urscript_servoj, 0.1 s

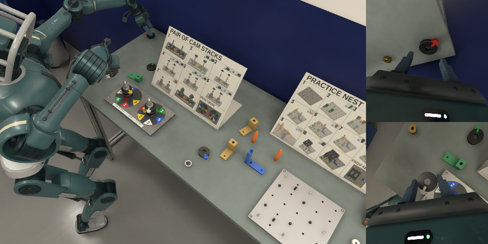R joints 127 -13 -118 95 -56 31 11, 346 203 114, 8 43 -90, 98 -19 0, 49. L joints 95 52 -117 38 125 -56 144, 621 540 48, 42 -10 -90, 24 97 0, 67. Torso joints 328. Base. Camera 356 -829 1038, 19 56 -81, 95 -32 0
servoj([2.2150, -0.2232, -2.0670, 1.6609, -0.9758, 0.5416, 0.1986]) # right
rq_move(142) # right
servoj([1.6514, 0.9043, -2.0411, 0.6714, 2.1877, -0.9846, 2.5130]) # left
rq_move(100) # left
set_torso([0.328])
set_base([0.000, 0.000, 0.0000])

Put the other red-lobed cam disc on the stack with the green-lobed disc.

servoj([2.3713, -0.3025, -2.1190, 1.6686, -0.9961, 0.5149, 0.6478]) # right
rq_move(165) # right
servoj([1.6545, 0.9045, -2.0421, 0.6727, 2.1862, -0.9863, 2.5149]) # left
set_torso([0.327])
set_base([0.000, 0.000, -0.0004])
